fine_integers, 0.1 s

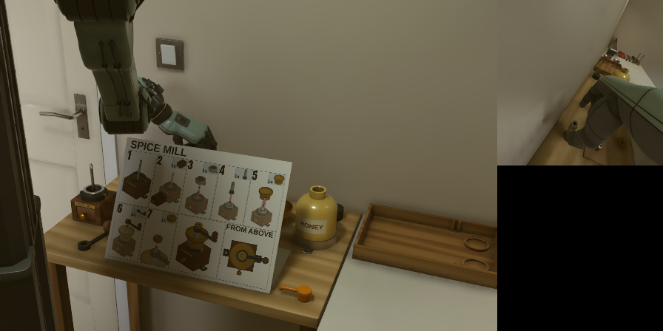R 327 614 119, 19 25 -95, 88 -47 5, 41, tips 19 15 149, 19 97 150, 7 52 90, -13 48 79. Base. Camera 75 -983 848, 22 88 -43, 97 -24 2
32675,61386,11862,-25655,-15459,-4472,4082,1907,1463,14884,1941,9693,15005,749,5218,8969,-1346,4796,7935,0,0,0

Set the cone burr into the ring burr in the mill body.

32736,61283,11443,-25647,-15450,-4502,4088,1904,1401,14883,1942,9666,15004,744,5227,8903,-1344,4802,7893,1,0,-1
